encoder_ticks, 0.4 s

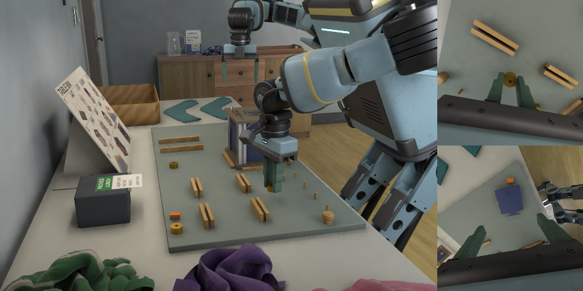R joints 147 73 -119 135 -83 85 -13, 356 -312 197, 1 0 -100, -96 29 -1, 98. L joints 124 56 -122 118 83 -66 78, 426 284 57, 0 0 -100, 29 -96 0, 24. Torso joints 422. Base. Camera 705 1114 449, -17 -93 -32, -98 19 -2
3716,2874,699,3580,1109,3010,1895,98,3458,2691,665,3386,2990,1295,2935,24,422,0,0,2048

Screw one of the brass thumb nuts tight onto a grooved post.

3715,2874,698,3581,1108,3009,1895,98,3533,2581,726,3403,3100,1227,3264,15,422,0,0,2048
